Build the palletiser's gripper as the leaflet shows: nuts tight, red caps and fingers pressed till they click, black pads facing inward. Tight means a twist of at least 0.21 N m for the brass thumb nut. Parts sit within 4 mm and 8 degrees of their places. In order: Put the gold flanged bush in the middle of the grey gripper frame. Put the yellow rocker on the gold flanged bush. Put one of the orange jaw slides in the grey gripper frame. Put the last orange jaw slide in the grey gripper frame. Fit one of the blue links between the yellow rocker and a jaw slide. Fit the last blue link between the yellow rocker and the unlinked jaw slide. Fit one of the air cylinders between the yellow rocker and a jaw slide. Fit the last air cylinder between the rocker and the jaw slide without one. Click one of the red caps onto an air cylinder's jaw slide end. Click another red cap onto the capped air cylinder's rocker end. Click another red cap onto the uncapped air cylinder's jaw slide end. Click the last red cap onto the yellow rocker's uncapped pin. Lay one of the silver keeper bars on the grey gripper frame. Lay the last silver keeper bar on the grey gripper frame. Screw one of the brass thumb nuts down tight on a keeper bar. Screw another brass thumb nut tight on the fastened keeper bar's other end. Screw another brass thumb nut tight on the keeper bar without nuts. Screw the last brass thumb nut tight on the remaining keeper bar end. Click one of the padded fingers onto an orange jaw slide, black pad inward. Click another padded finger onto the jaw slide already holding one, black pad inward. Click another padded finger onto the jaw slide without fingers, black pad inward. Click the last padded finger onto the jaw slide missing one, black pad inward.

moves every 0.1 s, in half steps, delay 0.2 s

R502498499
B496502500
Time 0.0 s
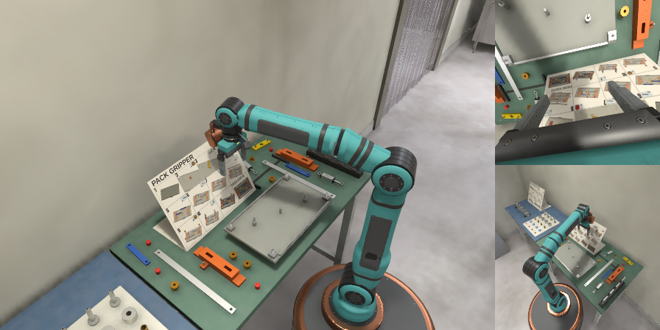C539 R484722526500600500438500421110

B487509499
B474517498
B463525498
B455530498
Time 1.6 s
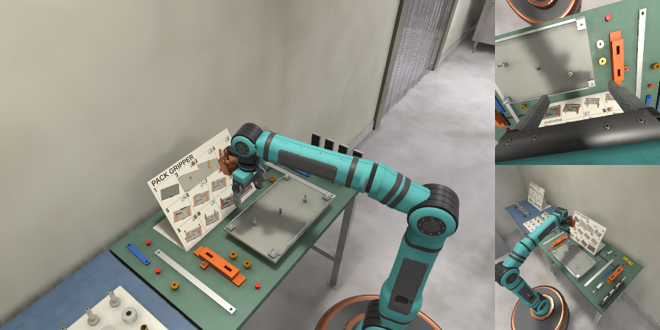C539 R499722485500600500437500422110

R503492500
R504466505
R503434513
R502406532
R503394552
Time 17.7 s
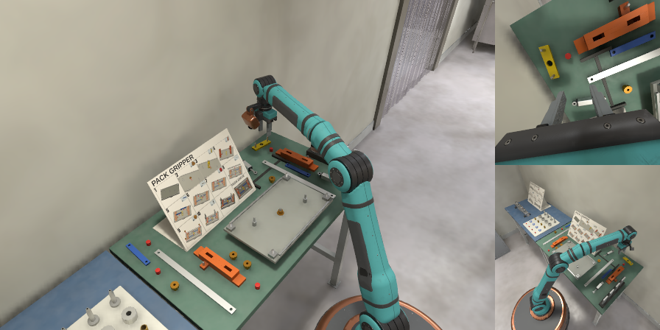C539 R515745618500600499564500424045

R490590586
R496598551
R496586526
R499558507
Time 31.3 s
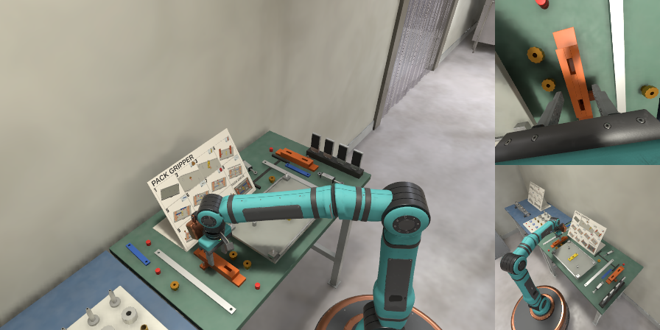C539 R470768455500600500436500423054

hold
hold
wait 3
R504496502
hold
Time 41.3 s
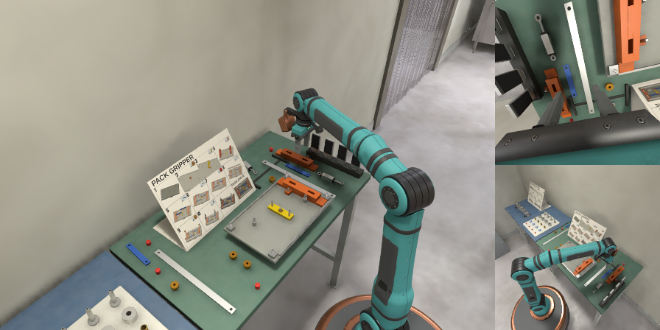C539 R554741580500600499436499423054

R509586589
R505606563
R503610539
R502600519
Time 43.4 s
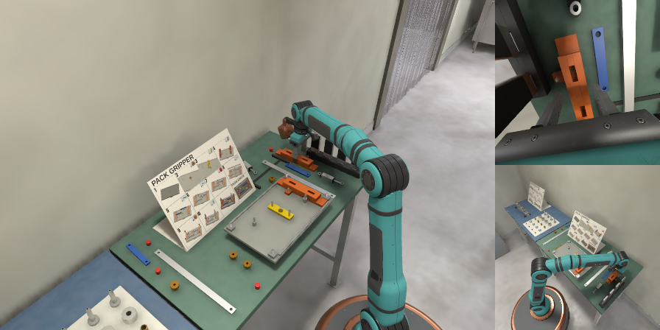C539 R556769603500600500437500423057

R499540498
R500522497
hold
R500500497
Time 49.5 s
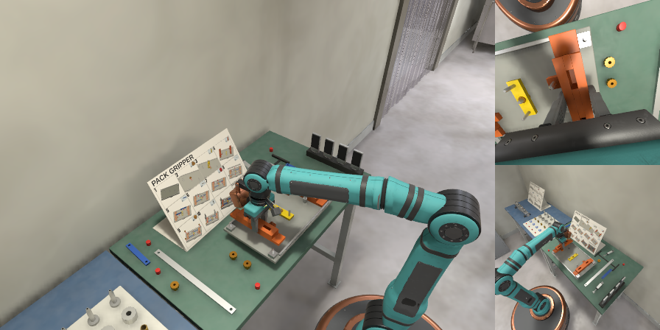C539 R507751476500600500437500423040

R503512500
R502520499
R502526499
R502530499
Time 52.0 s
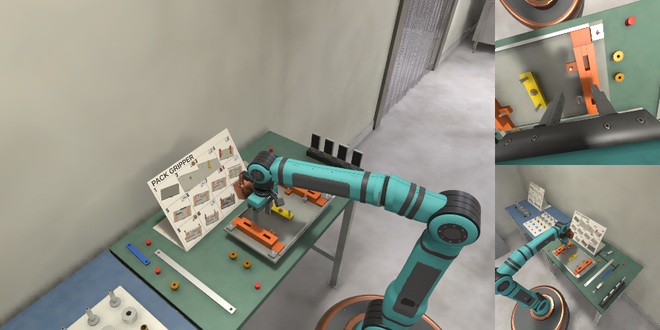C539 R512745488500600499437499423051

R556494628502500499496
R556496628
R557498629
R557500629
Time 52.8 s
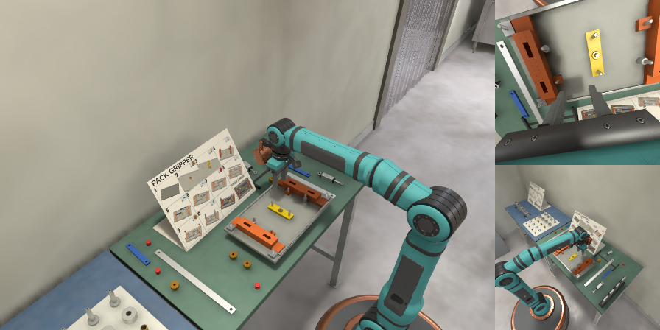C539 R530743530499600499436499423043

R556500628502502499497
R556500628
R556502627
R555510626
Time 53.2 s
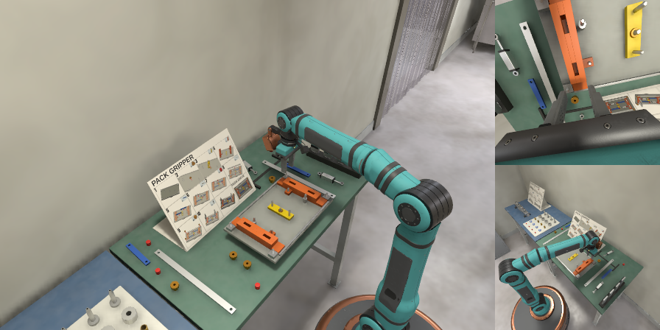C539 R539743552499600499436499423040

R554522624502500499497
R548546614
R542572600
R533598574
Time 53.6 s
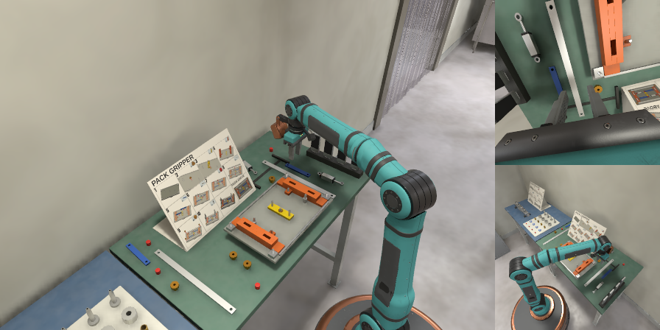C539 R548745573499600499436499423037

R524614550
R513610525
R506592510
R501560502
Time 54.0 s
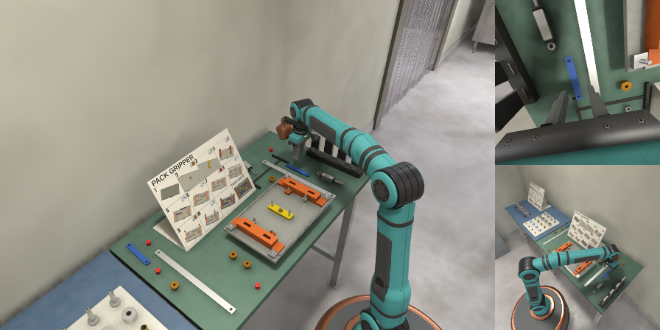C539 R553762585500600499436499423037

hold
R500508497
R500500497
hold
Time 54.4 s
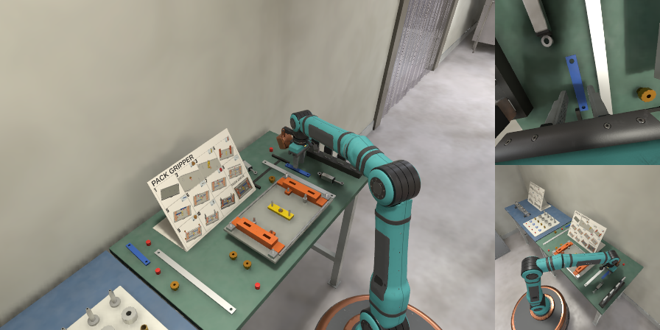C539 R553772586500600499436500423037

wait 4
R499496496
hold
hold
hold
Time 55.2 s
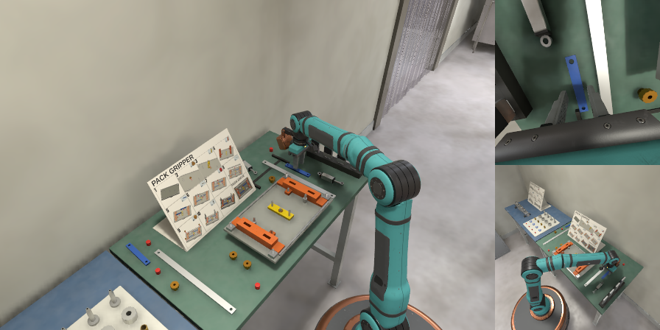C539 R553772586500600500436500423037

hold
R499514498
R497532500
R497542500
R499536498
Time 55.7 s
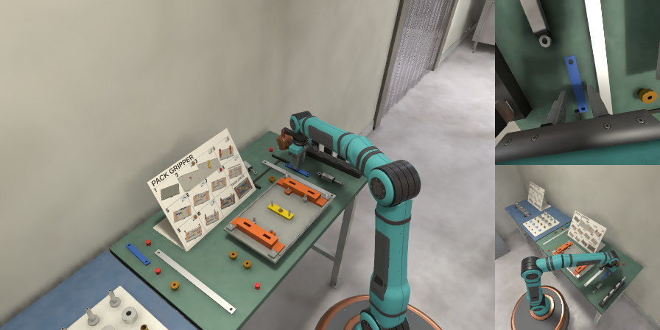C539 R553774586500600500436500423037

R499520496
R500508497500500500492
R500500497
hold
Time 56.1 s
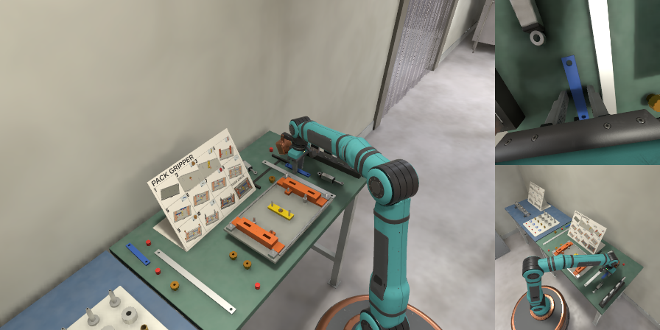C539 R553779586500600500436500423033

hold
R500498497502500499479
hold
hold
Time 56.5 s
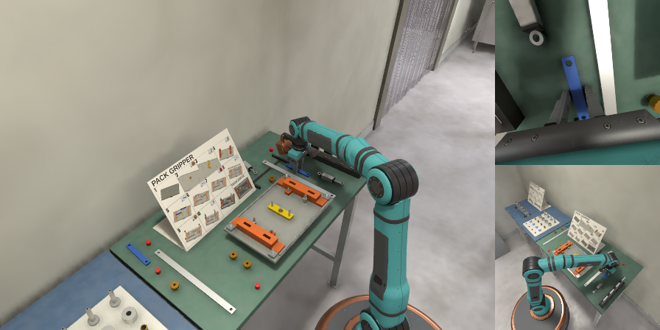C539 R553779586500600500436500423020

hold
R500492497
R499466496500506500500
R498434491500514500500
R492402475501532502500
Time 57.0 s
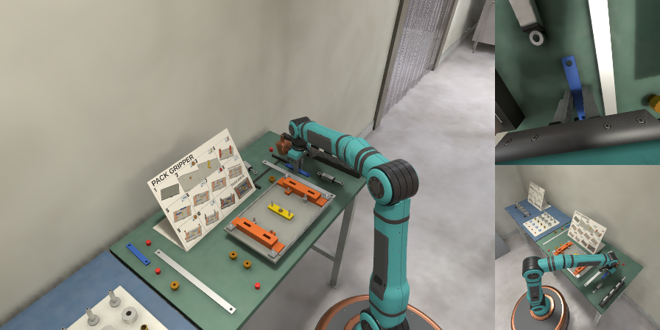C539 R553779586500600500436500423019

R484388455501548501500
R474392428500564500500
R466408406500574500500
R459430389500580500500
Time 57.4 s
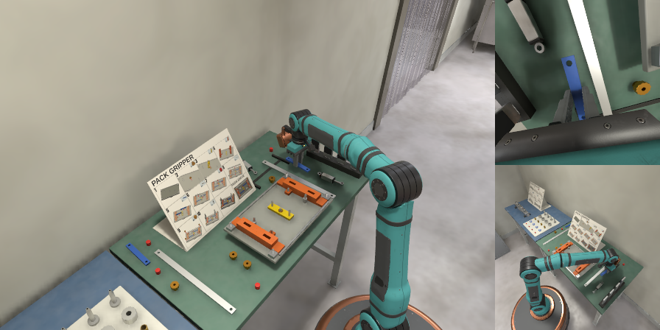C539 R551764582500600500422500437019

R454450378500582500500
R454466372500582500500
R452476370500582500500
R452482369500582502500
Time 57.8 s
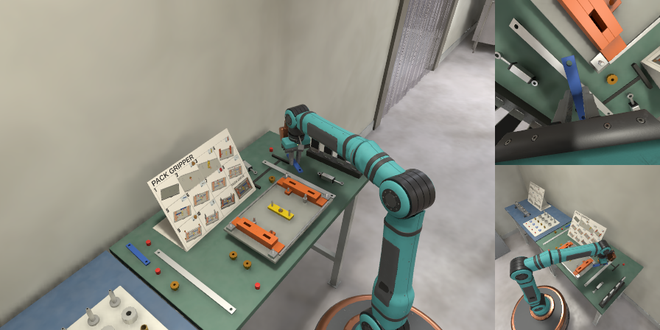C539 R544753564500600501402500479019

R451486368498582502500
R451488368498580502500
R453492371498578500500
R458500387500568500500
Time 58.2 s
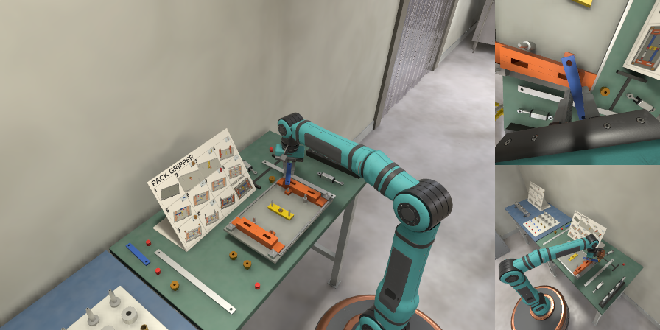C539 R536751542500600501404500526019

R468510411498554501500
R481512444498534501500
R492510474
R498504491
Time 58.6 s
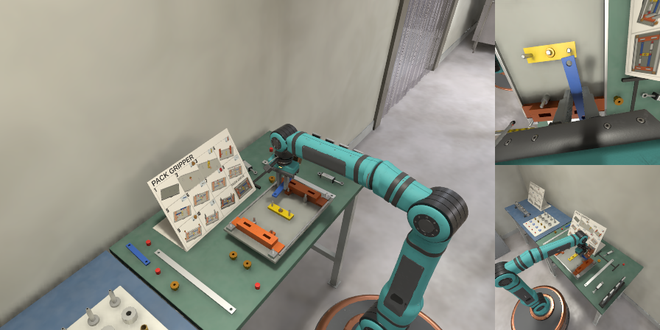C539 R529751524500600501420500560019

hold
hold
hold
hold
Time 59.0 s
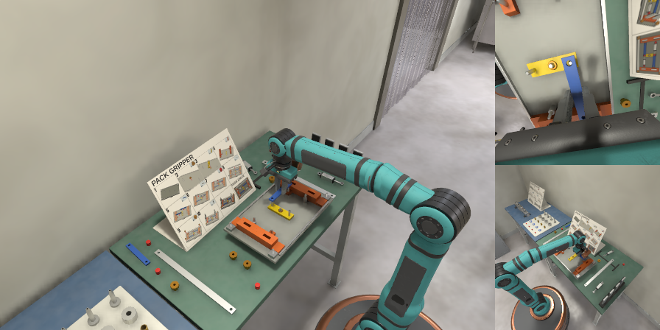C539 R529752523500600500423500564019

hold
R503498500
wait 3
R502500499
R502502499
R502508499
R502514499
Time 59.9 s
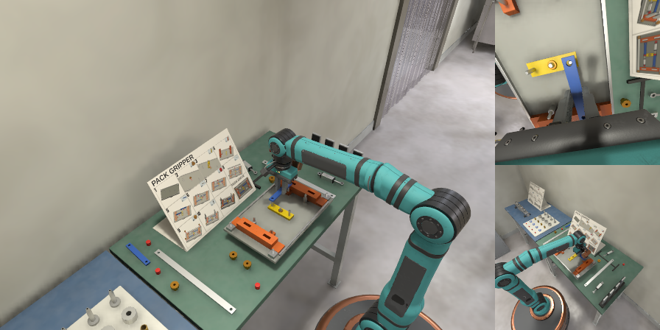C539 R529753523500600500423500564019

R502524499
R502530499
R502534499
R502530499
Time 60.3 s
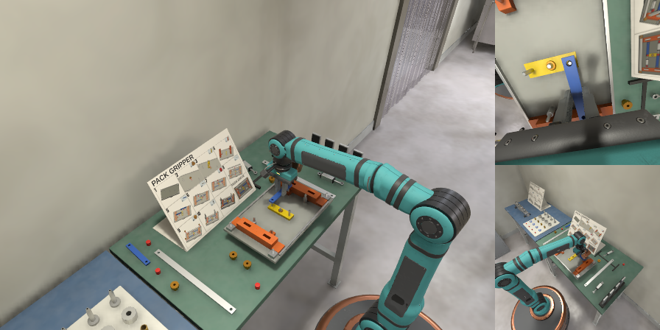C539 R529756523500600500423500564019

R502520499
hold
hold
R502498499
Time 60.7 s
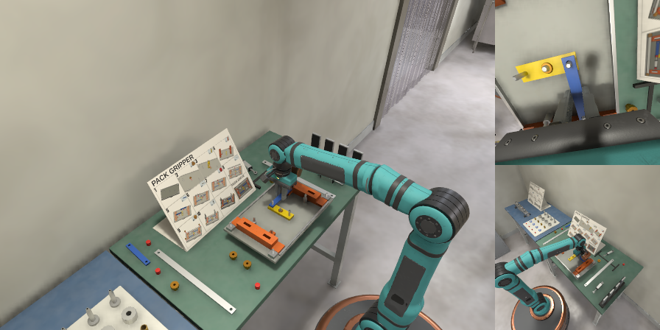C539 R529761523500600500423500564019

hold
hold
R502498499500500500515
hold
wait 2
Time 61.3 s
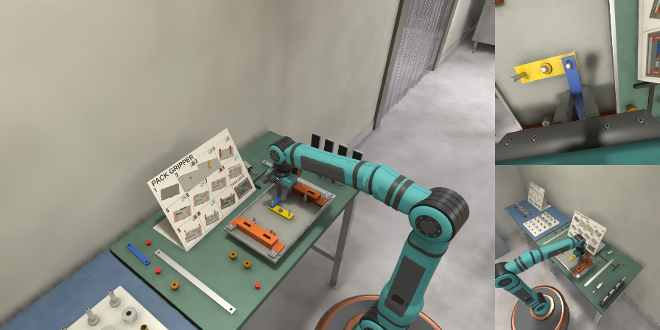C539 R529761523500600500423500564032

R499482498500498500500
R496454495500494500500
R480426482500486500500
R456412461500472500500
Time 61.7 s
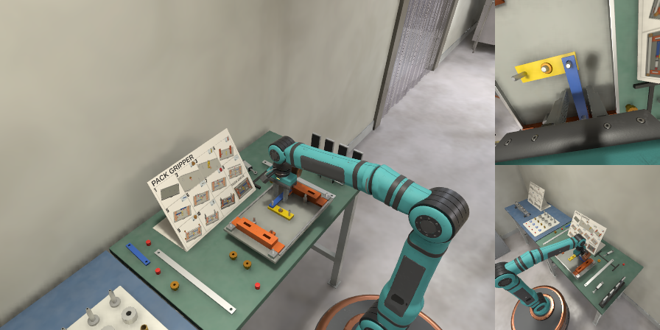C539 R528759523500600500422500563034

R428420442500462500500
R405440425500454500500
R394462417500452500500
R387480411500452500500
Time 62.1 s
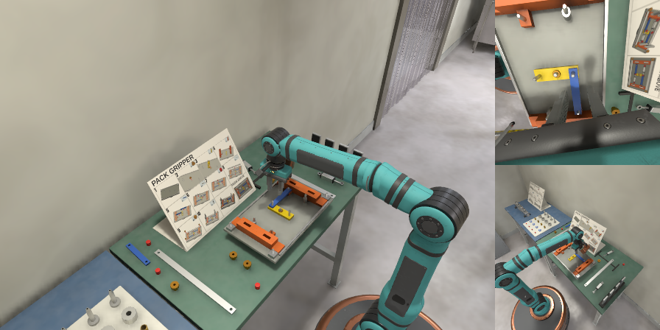C539 R518746515500600500412500547034

R388490410500452500500
R386496407498452501500
R386498408499452502500
R384498408498454502500
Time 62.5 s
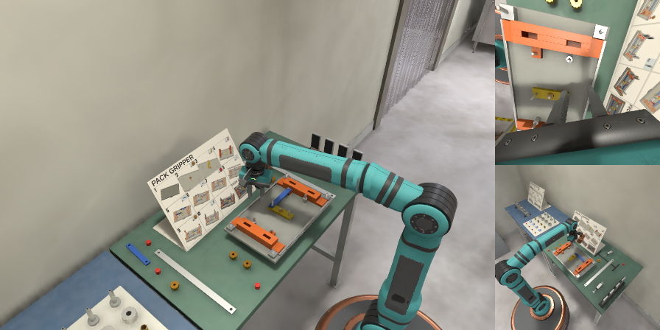C539 R500743500501600501402501521034

R386500409498454502500
R385500410498454502500
R385500411498454502500
R385500411498454502500
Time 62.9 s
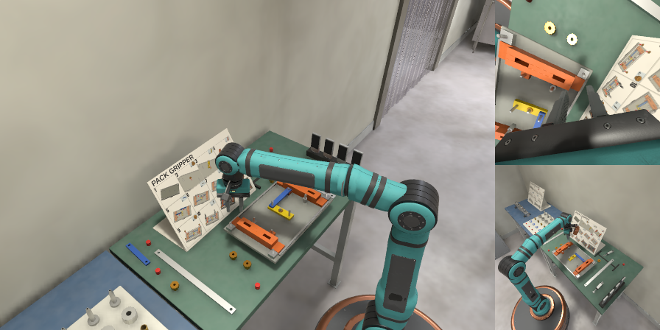C539 R480743485501600500400501494034

R384500412500454500500
R382500416500454500500
R379500418499454502500
R376500424497454501500
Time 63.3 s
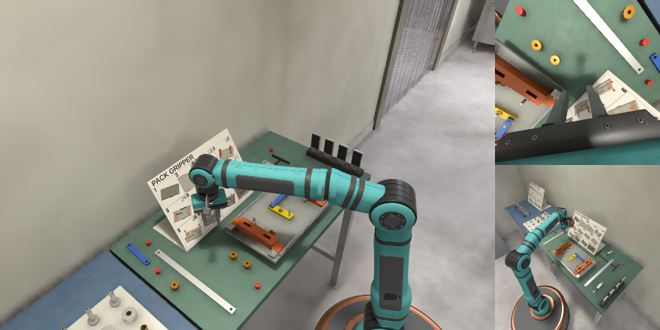C539 R461743471501600501405501468034

R373500431497456501500
R369500441497458501500
R366500456499460502500
R364498474499464502500
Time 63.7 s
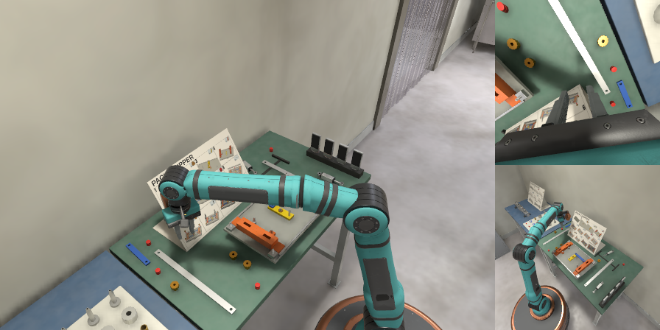C539 R439743459501600500417501444034

R363500499499470502500
R368506529499480502500
R377526550499486501500
R392552559500492500500
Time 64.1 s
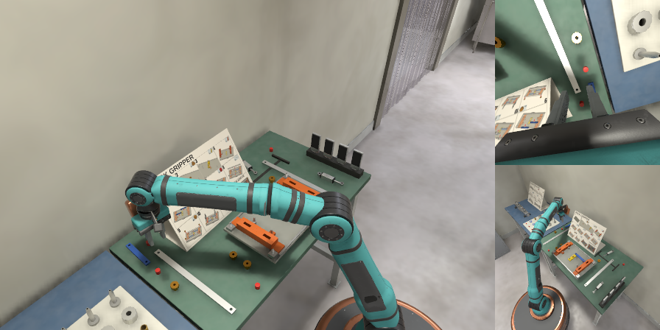C539 R416743457500600500429500430034

R415584553500494500500
R440610538
R467618523
R485608511
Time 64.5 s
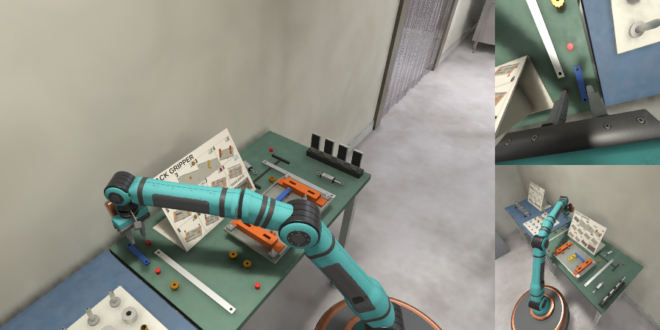C539 R400756465501600500432501427034

R497582506
R500548503
hold
hold
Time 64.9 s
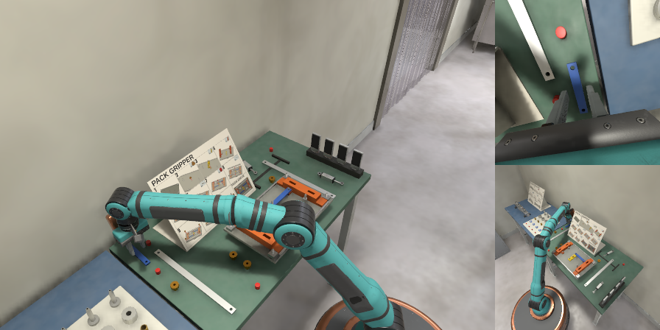C539 R398771467501600500432500427034

hold
R503498500
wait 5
R504496502
hold
hold
hold
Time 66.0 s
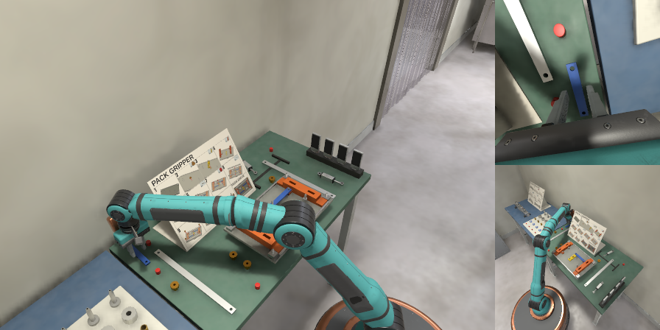C539 R398772467500600500432500427034

R503514500
R503530500
R504540499
R503534500
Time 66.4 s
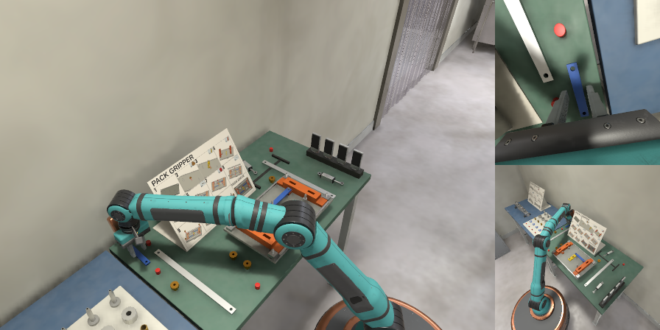C539 R398774467500600500432500427034

R503520500
R503508500500500500495
hold
hold
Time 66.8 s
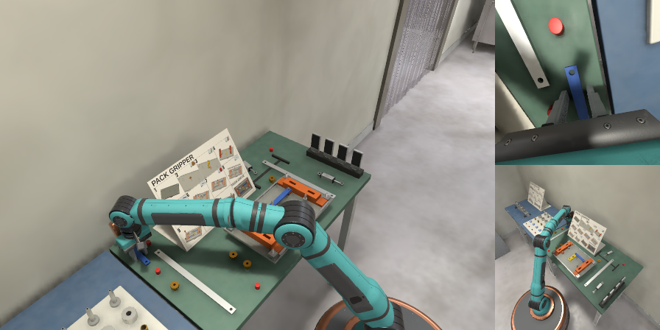C539 R398779467501600500432500427033

hold
R503496500500500503479
hold
hold
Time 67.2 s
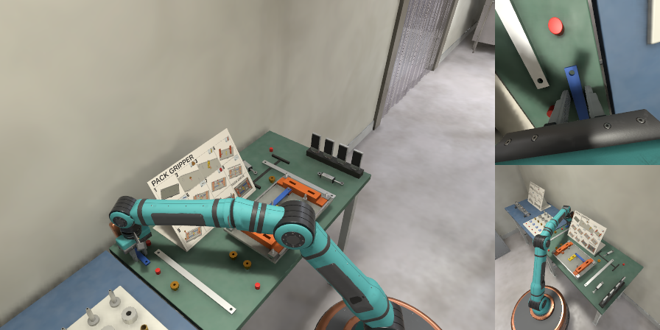C539 R398779467500600500432500427019

R503496500500500500500
R503492500
R503466500
R506434497
R517398489
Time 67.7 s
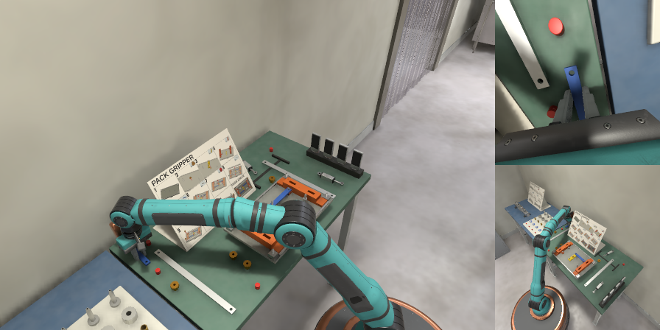C539 R398779467500600500432500427019

R532382479
R557390461
R578410446
R598442436500502500500
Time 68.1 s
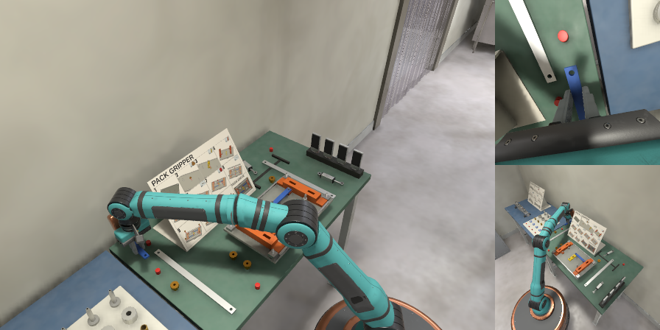C539 R401764465500600500432500427019

R614466435500506500500
R626482453500516500500
R634488472500526500500
R639490494500536500500
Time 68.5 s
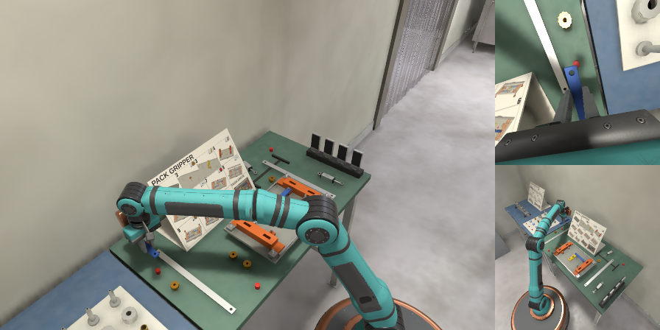C539 R417755455500600500430500428019

R639490511500544500500
R639490524500548500500
R637488532500550500500
R636488539500552500500
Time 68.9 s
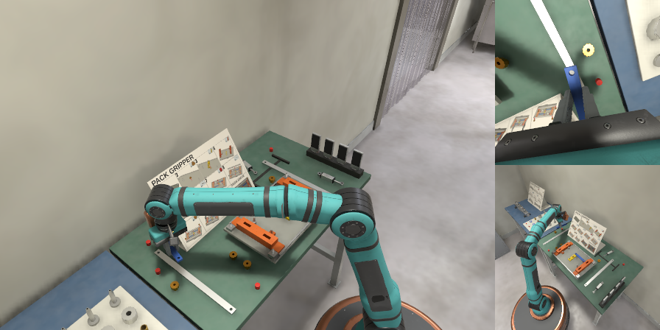C539 R439754454500600500417500445019

R635488543501554498500
R634488548501556498500
R633488550501556498500
R631488553500556500500
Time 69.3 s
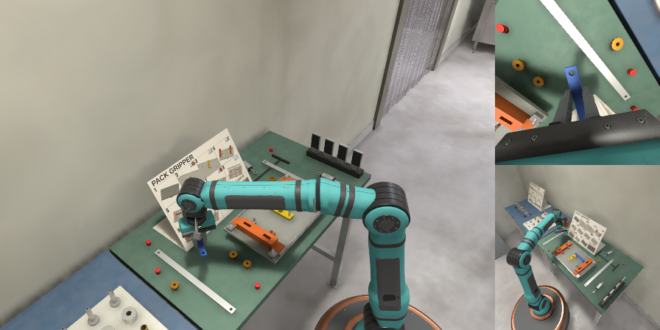C539 R462753460500600500404500472019

R629486553500556500500
R630486554500558500500
R630488555500558498500
R630488556502558498500
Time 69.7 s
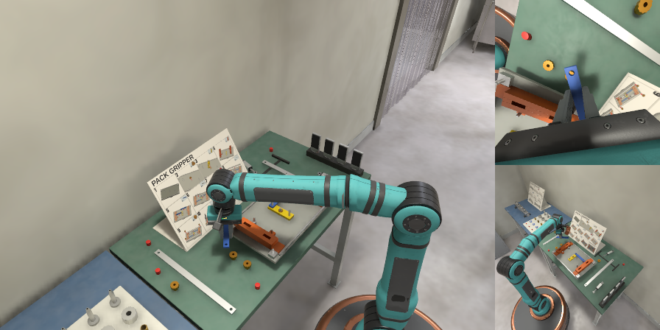C539 R483751469499600499400499505019

R630490556502556498500
R629492554502556499500
R627496552502556499500
R609502547502548499500
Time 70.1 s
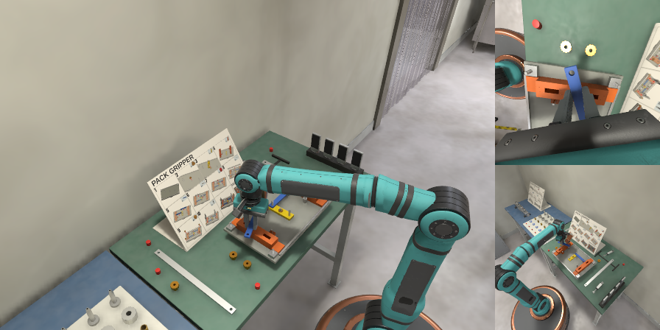C539 R505750478499600499407500538019

R588510538501538497500
R554512524501524497500
R526508511
hold
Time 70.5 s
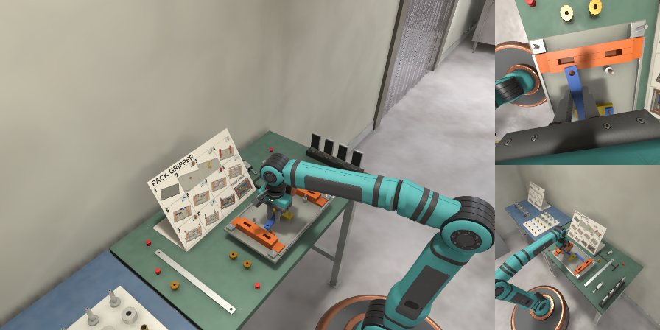C539 R523751485499600500421500561019

hold
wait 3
R502498499
hold
hold
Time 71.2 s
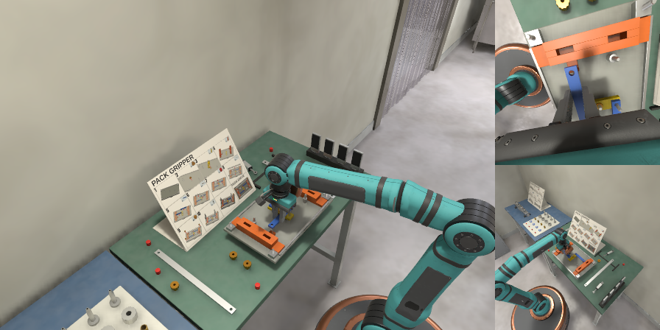C539 R524752486500600500423500564019

R502500499
R502504499
R500510500
R500516500
R501524502
R503530500
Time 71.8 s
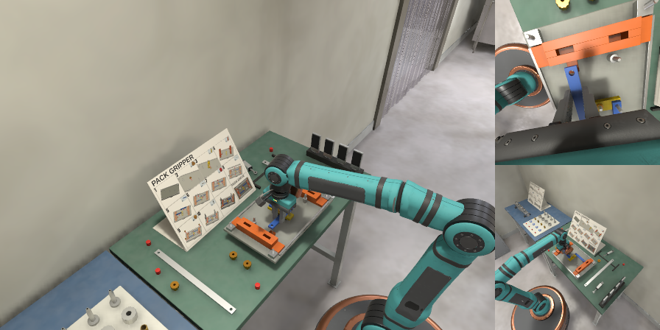C539 R524754486500600500423500564019

R502534499
R503532497
R502520499
hold
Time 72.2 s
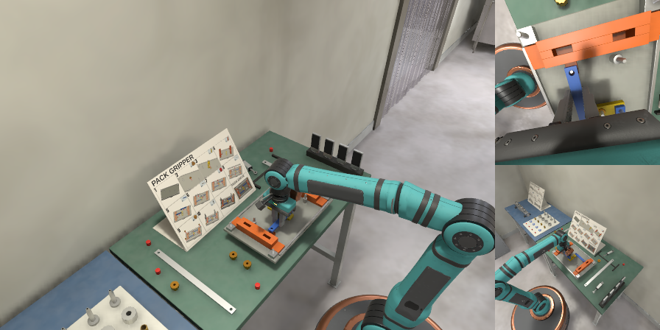C539 R524759486500600500423500564019

hold
R502498499
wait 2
R502498499500500500515
hold
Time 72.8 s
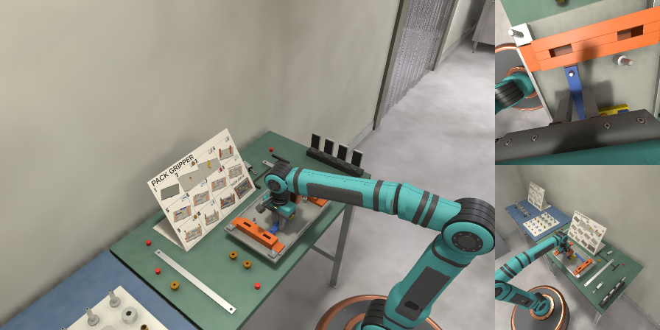C539 R524761486500600500423500564019

hold
hold
R504484502500496500500
R508456509500490500500
R523436528500476500500
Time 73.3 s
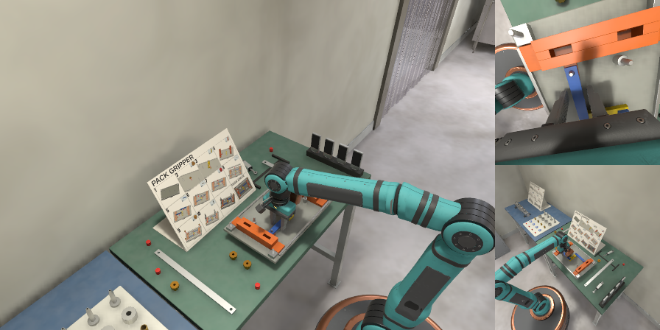C539 R524761486500600500423500564034

R544432559501460502500
R567444587500446500500
R578462607500440500500
R585478613500438500500
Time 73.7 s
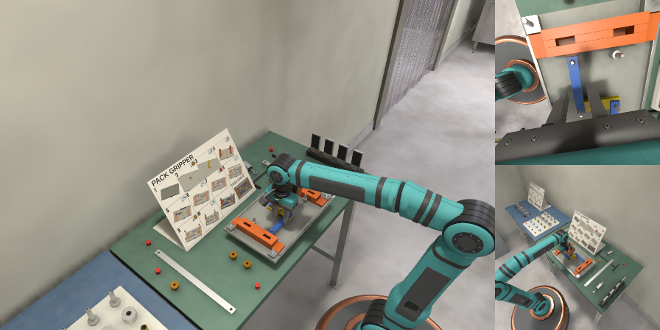C539 R528752492500600500414500551034

R587490617502436499500
R588494617502436499500
R588498618502438500500
R587500618502438500500
